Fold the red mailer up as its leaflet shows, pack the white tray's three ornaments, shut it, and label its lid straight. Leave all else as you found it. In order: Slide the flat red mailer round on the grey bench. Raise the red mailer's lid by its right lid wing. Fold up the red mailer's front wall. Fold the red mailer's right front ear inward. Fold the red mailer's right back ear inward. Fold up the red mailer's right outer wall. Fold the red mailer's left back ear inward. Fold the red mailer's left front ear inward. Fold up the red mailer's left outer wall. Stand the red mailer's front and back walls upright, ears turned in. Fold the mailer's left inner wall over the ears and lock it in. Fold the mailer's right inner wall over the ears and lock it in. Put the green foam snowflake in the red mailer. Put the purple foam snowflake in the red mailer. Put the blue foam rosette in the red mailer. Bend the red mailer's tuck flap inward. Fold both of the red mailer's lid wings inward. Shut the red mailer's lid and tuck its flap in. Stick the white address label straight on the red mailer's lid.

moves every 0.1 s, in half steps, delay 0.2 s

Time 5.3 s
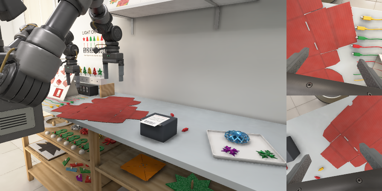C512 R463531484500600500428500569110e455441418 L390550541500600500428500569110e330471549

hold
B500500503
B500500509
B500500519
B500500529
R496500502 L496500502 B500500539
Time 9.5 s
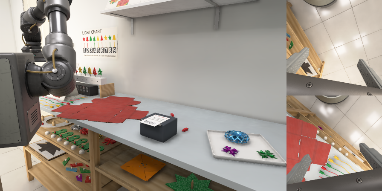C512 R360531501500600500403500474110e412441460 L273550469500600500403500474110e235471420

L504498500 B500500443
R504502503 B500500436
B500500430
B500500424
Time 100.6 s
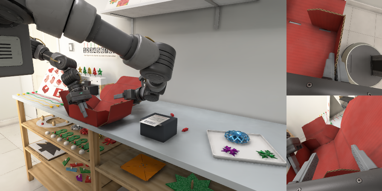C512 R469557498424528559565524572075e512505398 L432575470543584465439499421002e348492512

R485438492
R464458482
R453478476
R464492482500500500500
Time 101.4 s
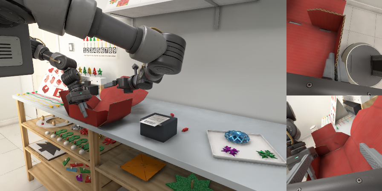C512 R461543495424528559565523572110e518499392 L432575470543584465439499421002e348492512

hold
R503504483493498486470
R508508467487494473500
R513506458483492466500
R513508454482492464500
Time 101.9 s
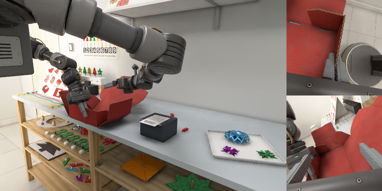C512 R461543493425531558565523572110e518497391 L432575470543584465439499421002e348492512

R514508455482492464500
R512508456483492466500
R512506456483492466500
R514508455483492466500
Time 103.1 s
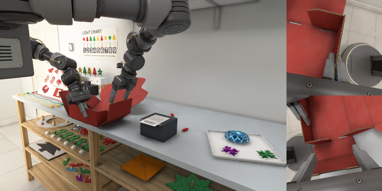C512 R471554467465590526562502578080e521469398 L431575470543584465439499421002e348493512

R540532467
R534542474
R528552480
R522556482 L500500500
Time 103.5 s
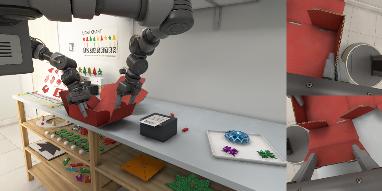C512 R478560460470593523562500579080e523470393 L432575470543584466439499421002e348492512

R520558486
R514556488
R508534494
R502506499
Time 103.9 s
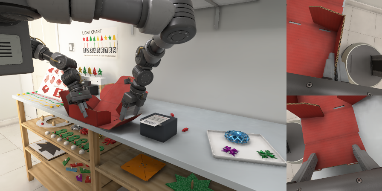C512 R484572456470593523561500579080e524477390 L432575470543584465439498421002e348492512

R490456507
R478416518500500500530
R469400531503502505500e501442511
R461412544507502514500
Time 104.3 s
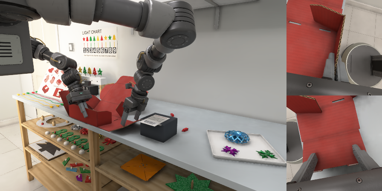C512 R484573456470593523562500579080e524478390 L432575470543584465439498421002e348492512

R459436556512504525500
R459460562516506532500
R461472566517506534500
R459474567518506536500
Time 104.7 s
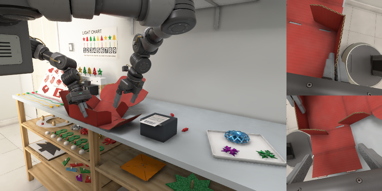C512 R476555465462588528563502578110e524470391 L432575470543584465439499421002e348492512

R458476565518508536500
R460478564518508536500
R465482560518508536500
R470490553518508536500
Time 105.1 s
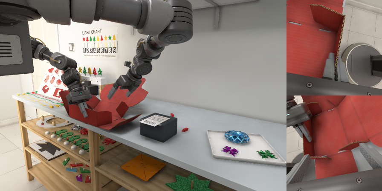C512 R468550478444572540565509575110e522477393 L432575470543584465439499421002e348492512

R474500546518508536500
R476506543518508536500
R477508540518508536500
R480508537517508534500
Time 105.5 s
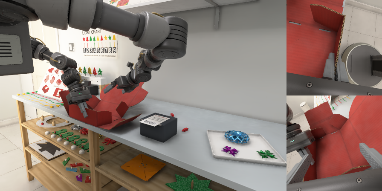C512 R462547490430550551566517573110e519489394 L432575470543584465439499421002e348492512

R489506523512506521500
hold
hold
R499500498500500500500
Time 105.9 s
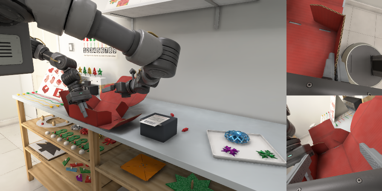C512 R458549497424528559565523572110e514502395 L432575470543584465439499421002e348492512

R500506500
R500532500
R498560501
R490568503
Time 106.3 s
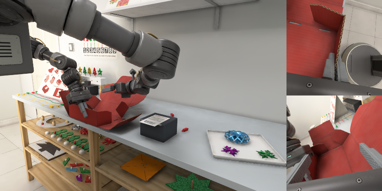C512 R458549497424528559565523572110e514503395 L432575470543584465439499421002e348492512

R481558507
R471536501
R469514491
R472500478503500496500
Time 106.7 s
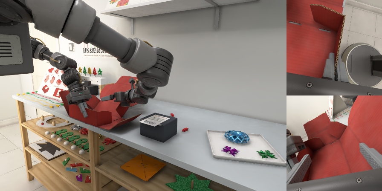C512 R456561498424528559565523573110e509509398 L432575470543584465439499421002e348492512

R475496472506498495487
R475500468510496493500
R477506471513494491500
R485506483510496493500
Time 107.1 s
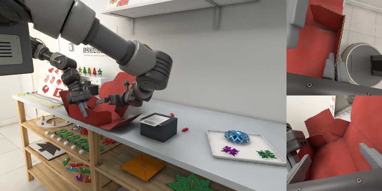C512 R450563494424528559565520573110e509511396 L432575470543584465439499421002e348492512

hold
hold
R500500500
hold
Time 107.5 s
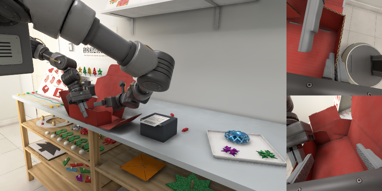C512 R447564491424528559564512576097e510511393 L432575470543584465439499421002e348492512

hold
R493506490505498497488
R486512480510496493479
R481518476513494489500
R484520481512496492475
R488516488507498496500
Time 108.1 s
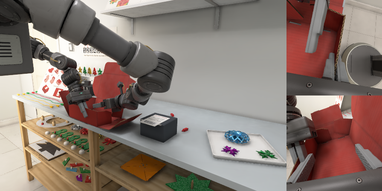C512 R445565488424528559563506578085e510512392 L432575470543584465439499421002e348492512

R488518495502500499492
R489520496
R489520496501502502494
R488520499504502503500
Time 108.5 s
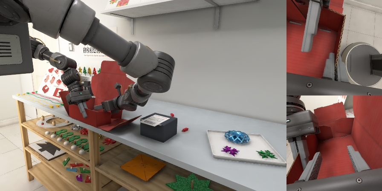C512 R444566487424529558561500579059e510512392 L431575469542584465438498422002e348492512

R488520499504502504493
R488522499
hold
R490522498
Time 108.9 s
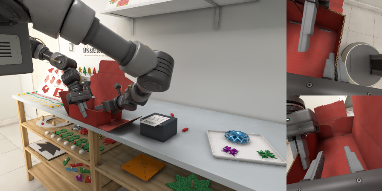C512 R444567487423530557560501580046e510511393 L431575469542584464438498422002e348492512

R490522498
hold
R490522498
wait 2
R499504498504508509530
R508488498503510510500
R515484495504508509500
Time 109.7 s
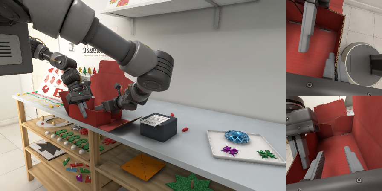C512 R444567487424532556560502580046e510511394 L431575469542584464438498422002e348492512

R519486488
R519494484
R514498484503502501500
R504502485504500500500
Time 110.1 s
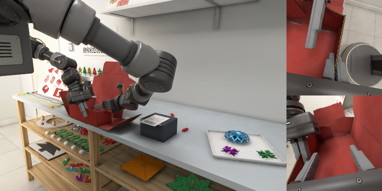C512 R446565486424529559562504578076e512511390 L432575470542584465438498421002e348492512

R497508486505498497492
R496510491
R496510497502500499484
R498508501
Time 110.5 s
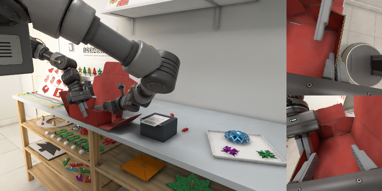C512 R448565482425528559562501578076e513511387 L432575470542584465438499421002e348492512

R496508502500500500497
R494508505
R488508508499500503496
R486510512
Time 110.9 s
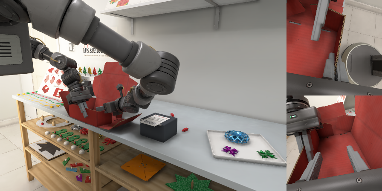C512 R447566482425528560562499578056e513512387 L432575470543584465438499421002e348492512

R485510514
R485512514
R488512512499498503495
R492514511
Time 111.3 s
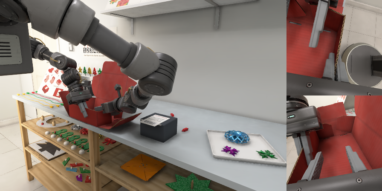C512 R445567484425528560563499578052e511513389 L432575470543584466439499421002e348492512

R494514510
R496516506
R500516504
hold
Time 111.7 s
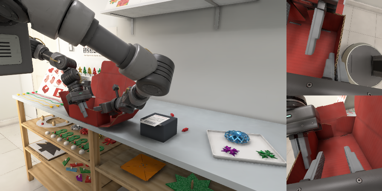C512 R442568486426528560563498578046e510514391 L432575470543584466439499421002e348492512

hold
R501506502487500513500
R498500501478504522497e502502504
R496500500478504524500
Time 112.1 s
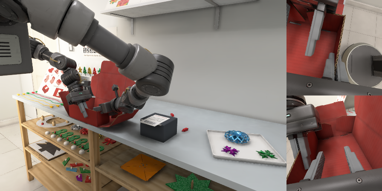C512 R442568486426529560563498578045e510514391 L432575470543584466439499421002e348492512

R496506497481504520492
R495510498482504518500
R495512498482504518500
R492512497482504518500
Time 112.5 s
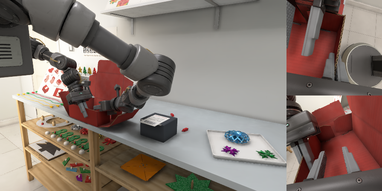C512 R441567485425529560565517574037e511514390 L432575470543584466439499421002e348492512

R494512496484504517500
R494514496495500507500
R494514496504496500500
hold
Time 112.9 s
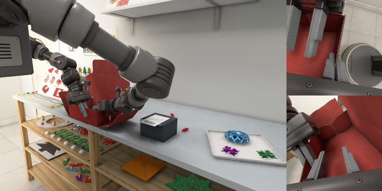C512 R440569484425529560566530568037e510516389 L432575470543584466439499421002e348492512

R496510500503496501500
hold
hold
hold
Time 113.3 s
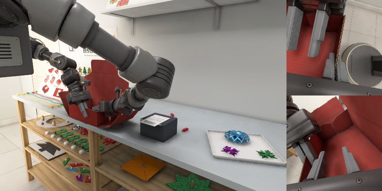C512 R440569483425529559566527570037e510516389 L432575470543584466439499421002e348492512

hold
R496508502506496499500
R496510500510496497500 L500500500499500503525
R496510502508496498500
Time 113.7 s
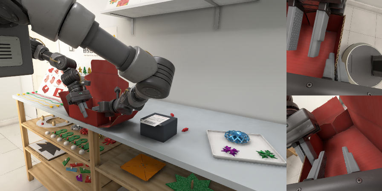C512 R440569483425529559566526571037e510516389 L432575470543584466439499421002e348492512

R496508502
hold
hold
hold
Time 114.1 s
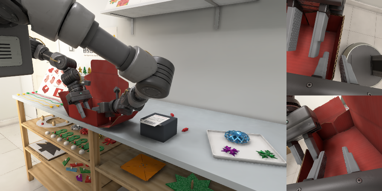C512 R440570483424529559565522573037e510516390 L432575469543584466439499421025e348492512

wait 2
L501492502
L504454500
L505418502501498497500
L498414510497486499500
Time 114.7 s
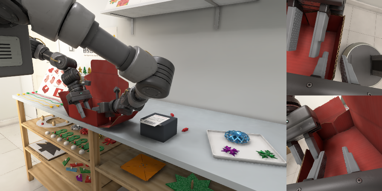C512 R440570483424529559565521573037e510516390 L432574470542584466439498421027e348492512

L486436518490474503500
L481460525487466504500
L478478528484466503500
L477486527484464503500
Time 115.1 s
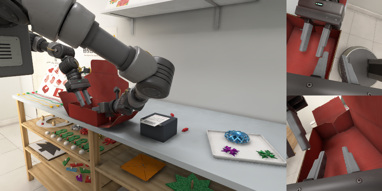C512 R440570483424529559565521573037e510516390 L431560471545583468444498417027e344483515

L477488527484464503500
L477488527485464505500
L477488527485464505500
L477488527485464505500
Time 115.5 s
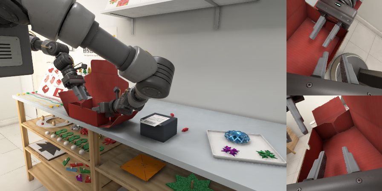C512 R440570483424529559565521573037e510516390 L427555476550581471467487406027e334483517

L478488528486464503500
L477488529486464503500
L476486528484464503500
L477488529485464505500
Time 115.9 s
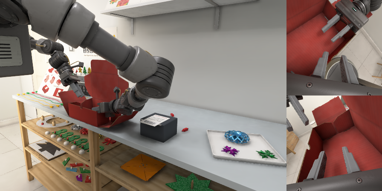C512 R440570483424529559565521573037e510516390 L421552482555580477497474403027e325483517

L476488528485464505500e469486500
L478488528487464504500
L477488529487464504500
L476488528484466503500
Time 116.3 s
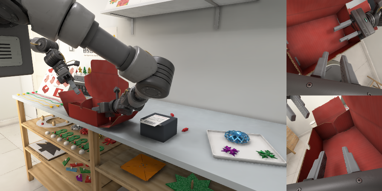C512 R440570483424529559565521573037e510516390 L416549488558580483522464409027e318482517

L474488528484466503500
L471488532485464505500
L470490535485464505497
L463492543487464504500
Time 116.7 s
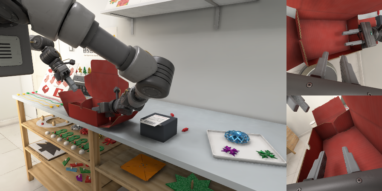C512 R440570483424529559565521573037e510515390 L411546493560580490545456422027e311480517

L452496552487466504500
L438502569490476503500
L429510577494486501500e425490479
L424518582
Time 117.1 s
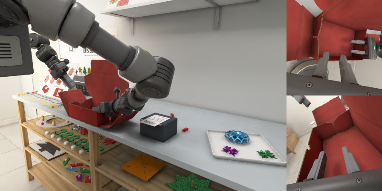C512 R440570483424529559565521573037e510515390 L403544502559581497565451442024e302478515

L424520582
L424520582
L429518577499500498500
L457512548
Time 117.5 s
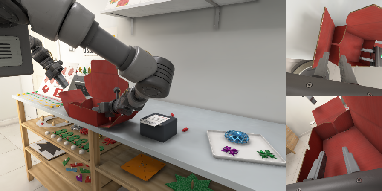C512 R440570483424529559565521573037e510516390 L388547518559581498568449447024e287477511

L485506519
hold
L503500501
hold
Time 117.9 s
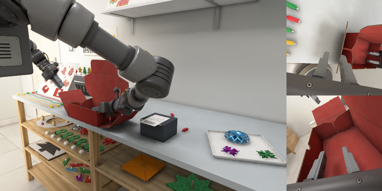C512 R440570483424529559565521573037e510516390 L378549529559580497568448447024e281477508

hold
hold
L504500503
hold
hold
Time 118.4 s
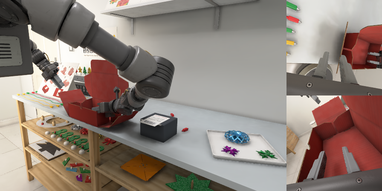C512 R440570483424529559565521573037e510516390 L378549529559581498568449447024e281477508

hold
L508546512499500503507
L516582519500500504518
L533568508502500504500
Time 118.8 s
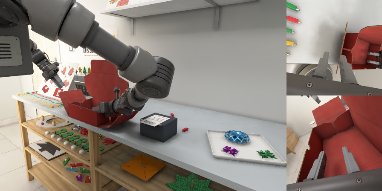C512 R440570483424529559565521573037e510516390 L378549529559581498568449447024e281477508

L548522494504498504531e545504518
L563484491507498510500e559486525
L571464494511500513500e571480527
L572462483511500513500e575476525
